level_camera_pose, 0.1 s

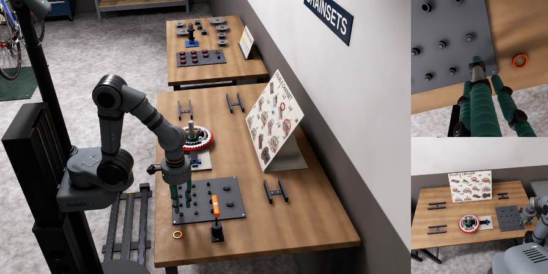R -141 1005 1035, 0 100 1, 56 1 -83, 38. Base. Camera 1070, -3 57 82, 100 5 0
R465751509500600501556501417038 B500500500

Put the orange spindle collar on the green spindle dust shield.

R464753496500600500556500417038
